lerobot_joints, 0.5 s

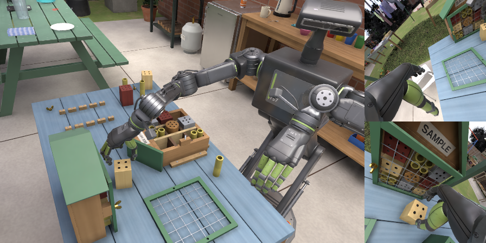R joints 76 22 -58 57 33 -84 56, 695 -244 123, 0 0 -100, 86 -50 0, 59, tips 15 9 124, 23 84 125, 6 84 125, -10 40 66, -21 39 60. L joints 108 45 -84 110 -105 87 -116, 501 163 267, 0 0 -100, -100 0 0, 96, tips 15 12 123, 21 -106 124, 4 -106 125, -13 -107 122, -28 -104 102. Torso joints 359. Base. Camera 1025 323 771, -59 -55 -60, -72 69 8
{"right_j1.pos": 76.1, "right_j2.pos": 22.1, "right_j3.pos": -57.9, "right_j4.pos": 57.2, "right_j5.pos": 32.8, "right_j6.pos": -83.8, "right_j7.pos": 56.0, "right_grip.pos": 62, "right_thumb_x.pos": 15.1, "right_thumb_y.pos": 9.4, "right_thumb_z.pos": 124.1, "right_index_x.pos": 23.4, "right_index_y.pos": 83.5, "right_index_z.pos": 125.1, "right_middle_x.pos": 6.4, "right_middle_y.pos": 84.0, "right_middle_z.pos": 125.1, "right_ring_x.pos": -9.8, "right_ring_y.pos": 40.0, "right_ring_z.pos": 66.2, "right_little_x.pos": -21.4, "right_little_y.pos": 39.3, "right_little_z.pos": 59.7, "left_j1.pos": 107.7, "left_j2.pos": 45.4, "left_j3.pos": -83.9, "left_j4.pos": 109.6, "left_j5.pos": -105.3, "left_j6.pos": 87.2, "left_j7.pos": -116.2, "left_grip.pos": 100, "left_thumb_x.pos": 15.1, "left_thumb_y.pos": 12.0, "left_thumb_z.pos": 123.1, "left_index_x.pos": 21.1, "left_index_y.pos": -105.6, "left_index_z.pos": 124.2, "left_middle_x.pos": 4.0, "left_middle_y.pos": -106.2, "left_middle_z.pos": 125.3, "left_ring_x.pos": -12.5, "left_ring_y.pos": -106.9, "left_ring_z.pos": 121.5, "left_little_x.pos": -28.1, "left_little_y.pos": -104.4, "left_little_z.pos": 102.2, "t1.pos": 358.9, "forward.pos": 0.0, "left.pos": 0.0, "turn_left.pos": 0.0}

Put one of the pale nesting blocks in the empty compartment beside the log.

{"right_j1.pos": 72.6, "right_j2.pos": 22.3, "right_j3.pos": -57.9, "right_j4.pos": 57.8, "right_j5.pos": 31.6, "right_j6.pos": -81.1, "right_j7.pos": 57.7, "right_grip.pos": 68, "right_thumb_x.pos": 15.1, "right_thumb_y.pos": 6.4, "right_thumb_z.pos": 124.1, "right_index_x.pos": 23.4, "right_index_y.pos": 86.5, "right_index_z.pos": 125.1, "right_middle_x.pos": 6.3, "right_middle_y.pos": 87.0, "right_middle_z.pos": 125.1, "right_ring_x.pos": -9.8, "right_ring_y.pos": 40.1, "right_ring_z.pos": 65.5, "right_little_x.pos": -21.5, "right_little_y.pos": 39.3, "right_little_z.pos": 58.9, "left_j1.pos": 107.7, "left_j2.pos": 45.4, "left_j3.pos": -83.9, "left_j4.pos": 109.6, "left_j5.pos": -105.3, "left_j6.pos": 87.2, "left_j7.pos": -116.2, "left_grip.pos": 100, "left_thumb_x.pos": 15.1, "left_thumb_y.pos": 12.0, "left_thumb_z.pos": 123.1, "left_index_x.pos": 21.1, "left_index_y.pos": -105.6, "left_index_z.pos": 124.2, "left_middle_x.pos": 4.0, "left_middle_y.pos": -106.2, "left_middle_z.pos": 125.3, "left_ring_x.pos": -12.5, "left_ring_y.pos": -106.9, "left_ring_z.pos": 121.5, "left_little_x.pos": -28.1, "left_little_y.pos": -104.4, "left_little_z.pos": 102.2, "t1.pos": 358.9, "forward.pos": -0.1, "left.pos": -0.2, "turn_left.pos": 0.0}
